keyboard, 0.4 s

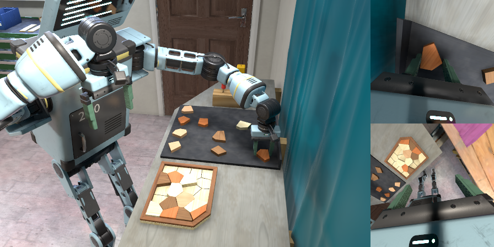R -202 430 702, 0 100 0, -63 0 -78, 110. L 302 842 1040, 1 100 -1, -100 1 9, 52. Base. Camera 877, -1 55 83, 100 3 0

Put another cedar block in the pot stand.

L> a1 r22 s1 x5
